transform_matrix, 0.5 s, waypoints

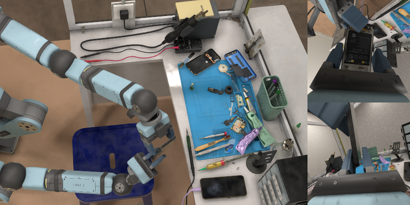R 863 -36 166, 57 63 53, 79 -59 -17, 19. L 862 -27 245, 42 -31 -85, 59 81 -1, 70. Camera 921 -563 1518, -8 47 -88, 97 26 5
right matrix: -0.202 0.793 0.575 0.863 -0.514 -0.585 0.627 -0.036 0.834 -0.169 0.526 0.166; gripper: 0.019
left matrix: -0.689 0.590 0.421 0.862 0.499 0.807 -0.315 -0.027 -0.526 -0.006 -0.851 0.245; gripper: 0.070

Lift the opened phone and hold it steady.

right matrix: -0.202 0.793 0.575 0.864 -0.511 -0.586 0.629 -0.034 0.835 -0.167 0.524 0.168; gripper: 0.016
left matrix: -0.688 0.590 0.422 0.862 0.499 0.807 -0.315 -0.027 -0.526 -0.006 -0.850 0.245; gripper: 0.066
